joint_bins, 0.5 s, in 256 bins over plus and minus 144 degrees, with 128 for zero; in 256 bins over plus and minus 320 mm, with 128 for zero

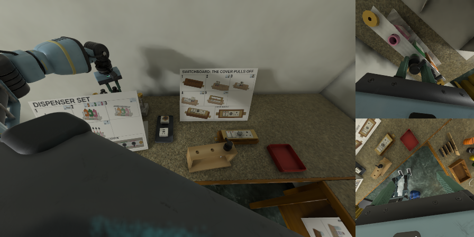R joints -2 139 35 86 135 -97 23, 438 -358 498, 0 0 -100, 0 -100 0, 110. L joints 118 69 -112 71 -82 80 59, 489 577 168, 0 0 -100, -85 53 0, 31. Torso joints 471. Base. Head 25 50. Camera 140 33 586, 58 27 -77, 42 -91 0

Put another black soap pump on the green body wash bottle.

128 128 128 128 128 128 128 255 126 128 128 127 128 126 128 1 128 128 128 128 128 128
